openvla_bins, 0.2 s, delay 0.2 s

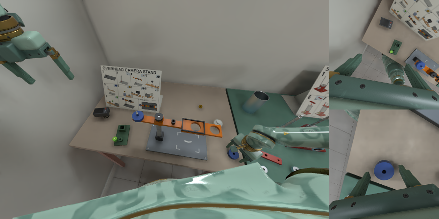R 369 229 576, 0 61 79, -47 -70 54, 74. L -375 -105 359, 0 60 80, 98 -15 11, 110. Base. Camera 624, 0 -61 -79

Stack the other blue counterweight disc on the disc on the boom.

128 129 129 128 128 128 171 128 128 128 128 128 128 255 128 128 128
